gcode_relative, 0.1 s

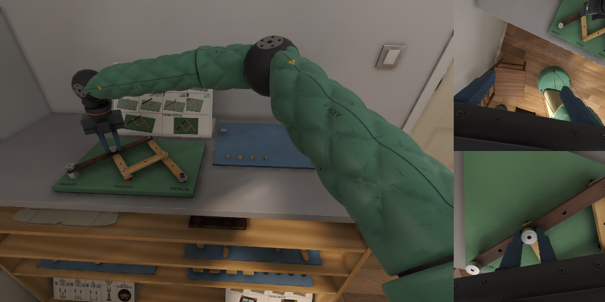R 783 309 68, 0 0 -100, 32 -95 0, 25. L 548 543 485, 0 0 -100, 0 -100 0, 110. Base. Head -6 34. Camera 149 -3 465, 82 -10 -57, -11 -99 1

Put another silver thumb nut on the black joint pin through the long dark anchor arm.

T1 G91 G1 X0.0 Y-0.1 Z-0.5 A0.2 B0.0 C-11.0 S0.3
